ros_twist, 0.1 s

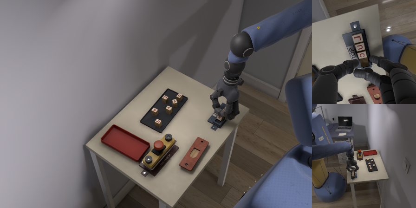R 561 -198 49, -5 16 -99, -100 -4 5, 8, tips 0 -26 176, 15 25 178, -15 -15 154. Camera -121 514 1294, 55 -32 -77, -53 -85 -3

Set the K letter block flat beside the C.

twist: {linear: {x: -0.007, y: 0.011, z: -0.004}, angular: {x: -0.26, y: -0.02, z: 0.00}}
gripper: {position: 0.008}
thumb: {thumb_x: 0.000, thumb_y: 0.000, thumb_z: 0.000}
index: {index_x: 0.000, index_y: 0.000, index_z: 0.000}
middle: {middle_x: 0.000, middle_y: 0.000, middle_z: 0.000}
